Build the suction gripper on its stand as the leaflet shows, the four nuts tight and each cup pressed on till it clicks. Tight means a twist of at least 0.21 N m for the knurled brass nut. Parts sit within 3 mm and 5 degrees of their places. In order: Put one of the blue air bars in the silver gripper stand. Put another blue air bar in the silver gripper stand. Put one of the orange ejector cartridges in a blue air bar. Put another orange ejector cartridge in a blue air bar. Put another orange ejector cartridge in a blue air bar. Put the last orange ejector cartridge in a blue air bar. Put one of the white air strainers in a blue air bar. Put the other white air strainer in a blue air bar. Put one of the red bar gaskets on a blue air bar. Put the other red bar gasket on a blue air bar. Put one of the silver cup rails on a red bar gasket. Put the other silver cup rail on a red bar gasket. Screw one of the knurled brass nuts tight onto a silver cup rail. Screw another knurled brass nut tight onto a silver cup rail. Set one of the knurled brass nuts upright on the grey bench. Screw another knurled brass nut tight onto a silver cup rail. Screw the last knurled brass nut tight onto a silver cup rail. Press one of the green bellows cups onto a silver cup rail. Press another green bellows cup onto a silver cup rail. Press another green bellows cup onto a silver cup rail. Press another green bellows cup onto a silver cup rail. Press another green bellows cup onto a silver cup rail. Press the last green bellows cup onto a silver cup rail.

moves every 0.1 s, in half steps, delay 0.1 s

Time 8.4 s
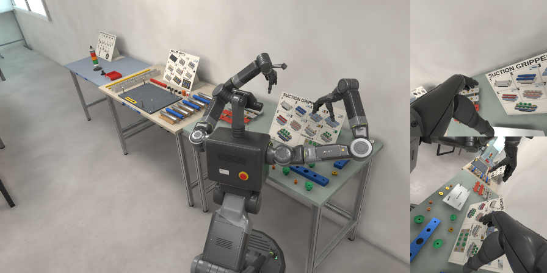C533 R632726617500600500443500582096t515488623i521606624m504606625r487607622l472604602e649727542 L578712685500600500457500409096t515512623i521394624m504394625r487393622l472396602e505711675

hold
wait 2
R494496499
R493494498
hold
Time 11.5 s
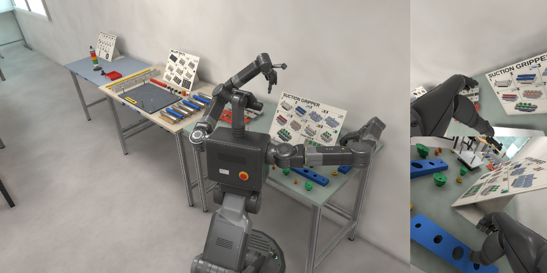C533 R675790623500600500430500571054t515512624i521581626m504581625r488582622l473584609e651737545 L578712685500600500457500410096t515512623i521394624m504394625r487393622l472396602e505710675

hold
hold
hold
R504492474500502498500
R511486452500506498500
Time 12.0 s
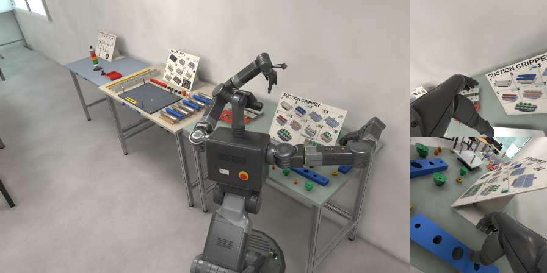C533 R675790623500600500430500571054t515512624i521581626m504581625r488582622l473584609e651737546 L578712685500600500457500409096t515512623i521394624m504394625r487393622l472396602e505710675

R515484443500508500500
R513488450500506500500
R505498470500504500500
R500506490
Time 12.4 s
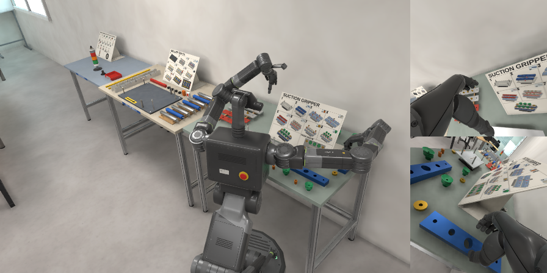C533 R678788613500600500433500574054t515512624i521581626m504581625r488582622l473584609e649739538 L578712684500600500457500409096t515512623i521394624m504394625r487393622l472396602e505710675

R498508500
R498504500
R498500499
R498500499
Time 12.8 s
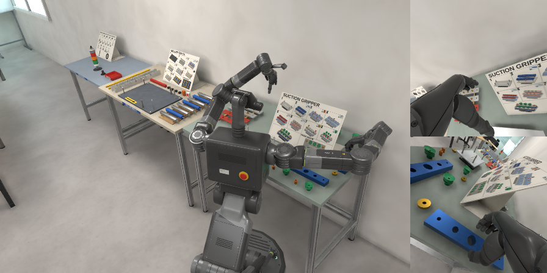C533 R679790612500600500433500575054t515512624i521581626m504581625r488582622l473584609e649740537 L578712685500600500457500409096t515512623i521394624m504394625r487393622l472396602e505711675

hold
hold
R496496499
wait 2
R498500499
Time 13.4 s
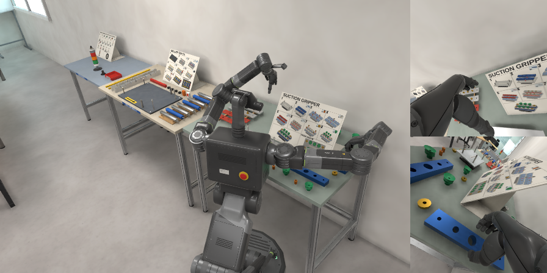C533 R678790612500600500433500575054t515512624i521581626m504581625r488582622l473584609e649740537 L578712685500600500457500409096t515512623i521394624m504394625r487393622l472396602e505710675

R498506499
R497514497
R498520499
R498524499
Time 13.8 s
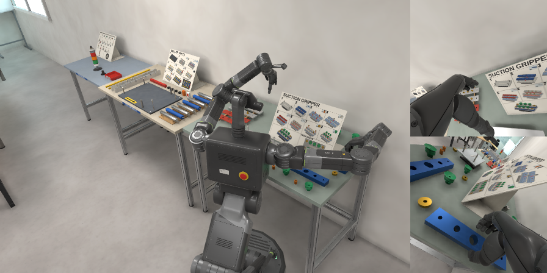C533 R678792611500600500433500575054t515512624i521581626m504581625r488582622l473584609e649740537 L578712685500600500457500409096t515512623i521394624m504394625r487393622l472396602e505710675

R498526499
R498518499
R498508500
hold
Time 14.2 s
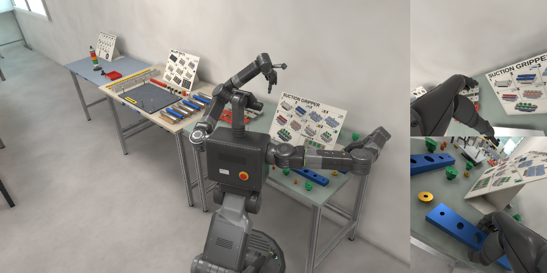C533 R679797611500600500433500575054t515512624i521581626m504581625r488582622l473584609e649741537 L578712685500600500457500409096t515512623i521394624m504394625r487393622l472396602e505710675

R498498499
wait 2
Rt500504500i500497500m500498500r500497500l500497500
Rt500506500i500495500m500496500r500495500l500494500
Rm500496500r500495500
Rt500505500i500495500m500496500r500495500l500494500
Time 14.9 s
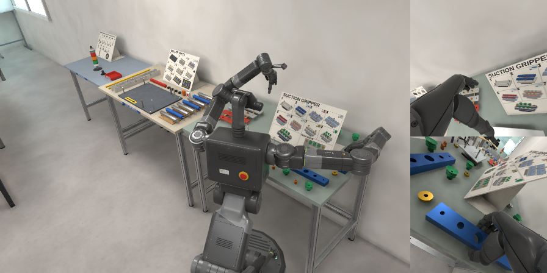C533 R679798611500600500433500575049t515515624i521579626m504580625r488579622l473581609e649741537 L578712685500600500457500409096t515512623i521394624m504394625r487393622l472396602e505710675

Rt500504500i500495500m500496500r500495500l500494500
Ri500499500m500496500r500495500l500494500
Rt500499500m500496500r500500499l500495500
Rt501514497i500492498m500498499r500498499l500498500
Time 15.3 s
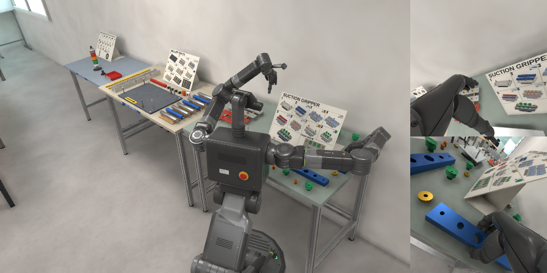C533 R678797612500600500433500575042t515519624i521575626m504575625r488575622l473574609e649741537 L578712685500600500457500409096t515512623i521394624m504394625r487393622l472396602e505710675

Rt502530491i500483496m500494498r500496499
Rt504542484i499477494m500490497r500495499
Rt504539485r500494499
Rt504540485i499476494m500488497l500499500
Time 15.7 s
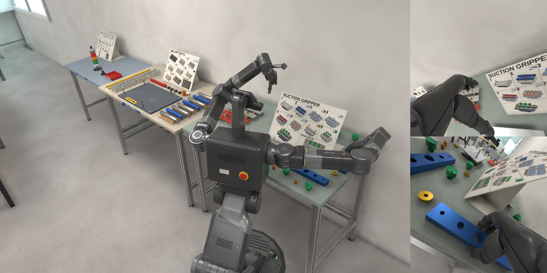C533 R679798611500600500433500574038t515522624i521574625m504575625r487575621l473572609e649741537 L578712684500600500457500409096t515512623i521394624m504394625r487393622l472396602e505710675

Rt504539485
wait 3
R496468501 L482492512e482486502
R496436501500502500500 L466492531e462484511
R496402501502506500500 L446508550500498500500e433486522
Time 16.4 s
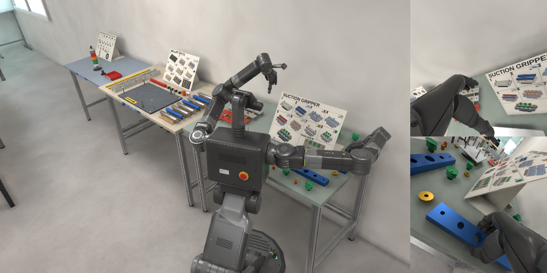C533 R679796611500600500433500574038t516521624i521574626m504574625r487574621l473571609e649741537 L577712685500600500457500410096t515512623i521394624m504394625r487393622l472396602e503710676

R496382499500512500500 L432532561e412492529
R496378499500516500500 L426550569500496500500e404500529
R496378501500516500500 L430552568e407504522
R496382501500516500500 L431554566500496498500e416514520
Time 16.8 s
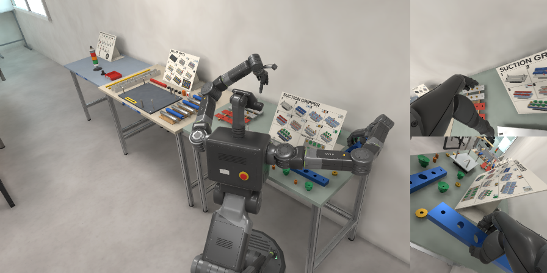C533 R678775611500600500439500579038t516522624i521574626m503574625r487574621l473571609e648739536 L565717698499600500459500409096t515512623i521394624m504394625r487393622l472396602e486708681

R494384499500518500500 L431552566
R476388502500520500500 L430554568500496500500
R454398505500520498500t502540485i500476493 L430554568500496500500
R428416507500520498500 L430554568500496500500
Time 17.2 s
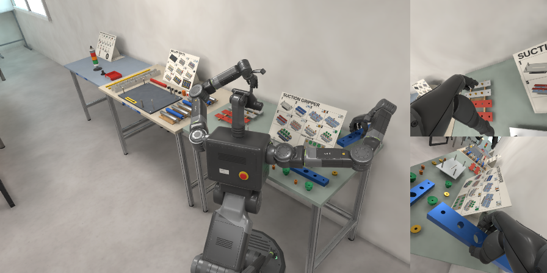C533 R677753611500600500450500586038t516522624i521574626m503574625r487574621l473571609e649735537 L552729712500600500461500408096t515512623i521394624m504394625r487393622l472396602e470714686

R407440508500520500500 L432552568500496500500
R395460509500522500500 L430554568500496500500
R389472508500524502500 L430554568500496500500
R387478509500524502500 L429552566500496500500
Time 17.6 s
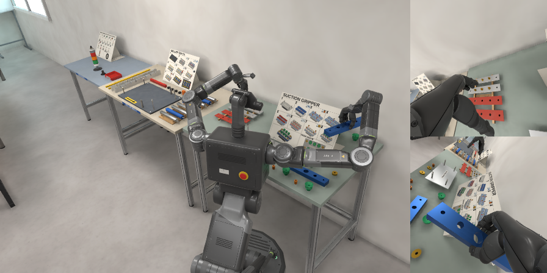C533 R660740613501600500463500593038t516522624i521574626m504574625r487574621l473571609e648735534 L538740726500600500463500407096t515512623i521394624m504394625r487393622l472396602e457723687

R389480510500524502500t501539484 L433550565502496500500
R389480510500524500500 L440546558
R389480510500526500500 L450538547
R387480510500526502500 L470520528
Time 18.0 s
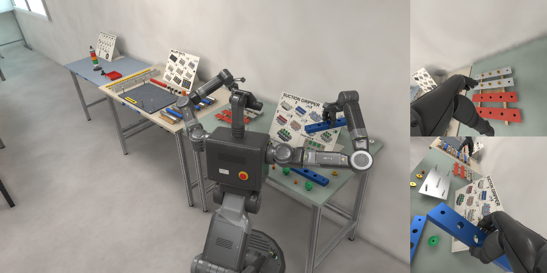C533 R637737615501600500480500598038t516522624i521574626m504574625r487574621l473571609e647736532 L525751740500600500465500406096t515512623i521394624m504394625r487393622l472396602e448731687

R387480510500526502500e502460526
R387480509500526502500
R387478509500526502500 L498498499500498500500
R386478513500526502500
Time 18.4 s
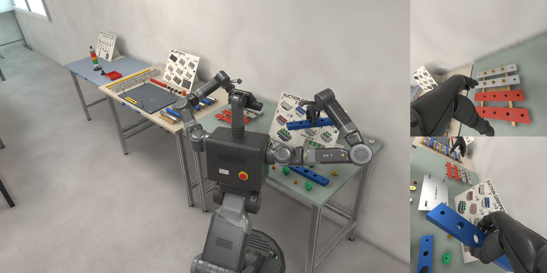C533 R614734618501600500498500600038t516522624i521574626m504574625r487574621l473571609e648729537 L521754743500600500466500406096t515512623i521394624m504394625r487393622l472396602e446733687

R395480515500524500500
R432486510500516500500
hold
R500494498
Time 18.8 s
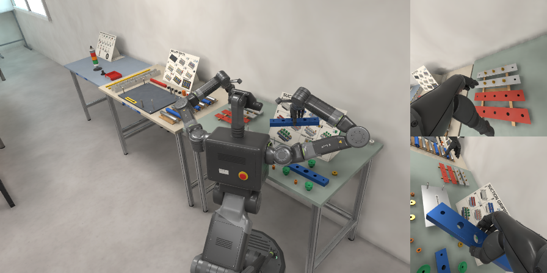C533 R594731620501600500513500599038t516522624i521574626m504574625r487574621l473571609e647714549 L521754744500600500466500406096t515512623i521394624m504394625r487393622l472396602e446733687

hold
hold
hold
hold
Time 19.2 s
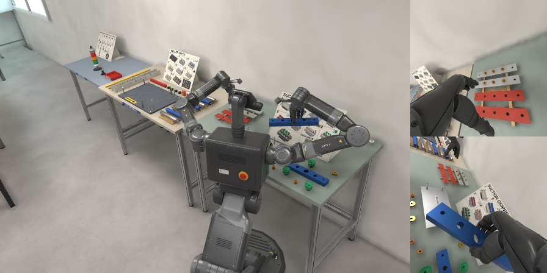C533 R595731620500600500514500599038t516522624i521574626m504574625r487574621l473571609e647714549 L521754743500600500466500406096t515512623i521394624m504394625r487393622l472396602e446733687

L497496497
hold
hold
hold
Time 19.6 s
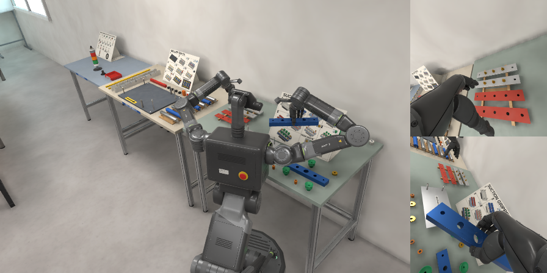C533 R594731621500600500514500599038t516522624i521574626m504574625r487574621l473571609e647714549 L521754743500600500466500406096t515512623i521394624m504394625r487393622l472396602e446733686

R459484518500510500500 L500498500500502500500
R423476541500520500500e466408574 L502500500
R411472565500526500500e449390595 L499500502
R422472578500526500500e439402597
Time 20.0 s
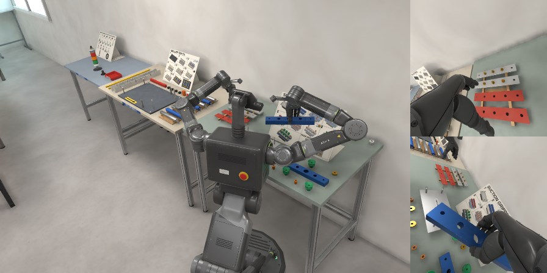C533 R588730624500600500520500598038t515522624i521574626m504574625r487574621l473571609e644705556 L522754743500600500465500406096t515512623i521394624m504394625r487393622l472396602e446733687

R437472587500526500500e434420596
R446472593502524500500e430434593
R451472594502524500500t501539484i499476493m501488496r501494499e426446588
R452472594502524500500e423454582
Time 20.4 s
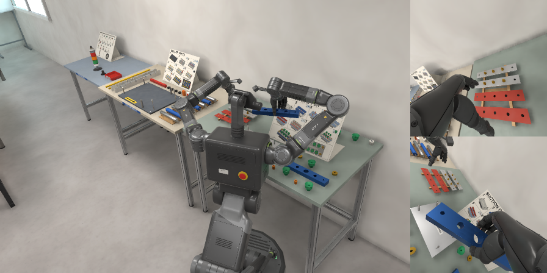C533 R573725642500600499538501592038t515522624i521574626m504575625r487574621l473571609e630687576 L521754744500600500466500406096t515512623i521394624m504394625r487393622l472396602e446733687

R452478594502524500500e421466581 L499498496
R452488592502522500500e420476579
R458518582502520500500e429492574
R467550568502520500500e444504567
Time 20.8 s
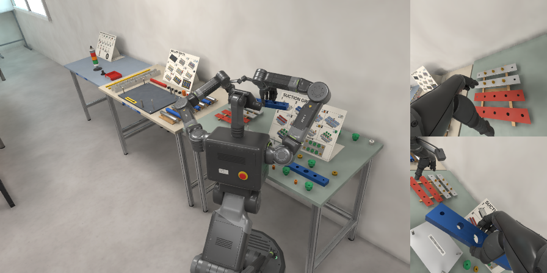C533 R563722663500600499553501585038t515522624i521574626m504575625r488575622l473571609e613680594 L521754744500600500466500406096t515512623i521394624m504394625r487393622l472396602e446733687

R481582540502520501500e466516555
R494596516502520501500e484520543
R502606500500518500500e490522537
R501604496500516500500e488524538
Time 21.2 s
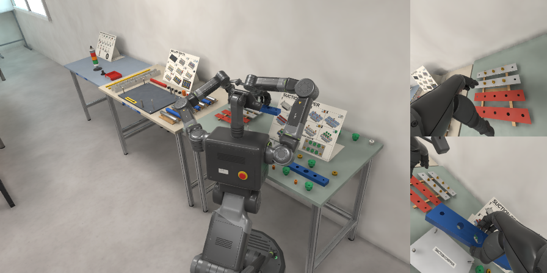C533 R558738673500600500565500576038t515522624i521574626m504575625r488575622l473571609e605682605 L521755744500600500466500406096t515512623i521394624m504394625r487393622l472396602e446733687

R501600494500516500500e489526540
R499592496500514500500e487528540
R501572498502510500500e489524531
R501554496e493522524
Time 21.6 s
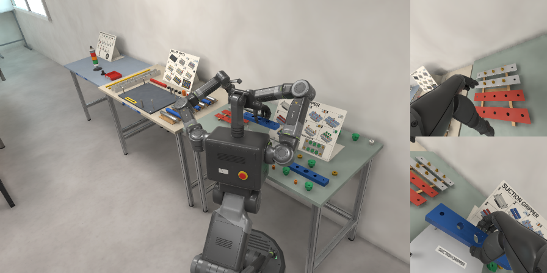C533 R558759673500600499573500568038t514522624i521574626m504575625r488575622l473571609e603687613 L521754744500600500465500406096t515512623i521394624m504394625r487393622l472396602e446733686

R503532495t503539485e495514515
R501516496e498508509
R501504496e497504505
R501500496e499504502
